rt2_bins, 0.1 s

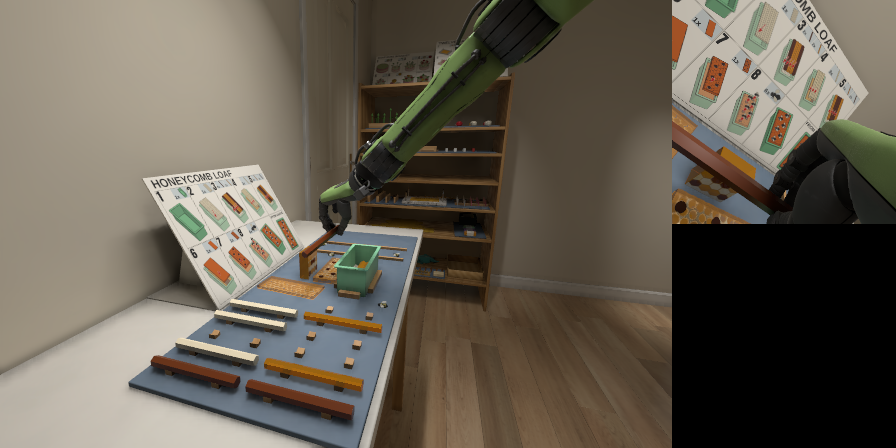R 135 -815 130, -14 -32 -94, 56 -81 19, 9, tips 15 35 125, 24 59 126, 6 59 125, -10 42 56. Base. Camera 422 -135 330, -38 -89 -25, -92 39 -1

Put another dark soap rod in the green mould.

0 116 127 130 133 135 143 255 128 128 128 128 128 128 128 128 128 128 128 128 128 128 128
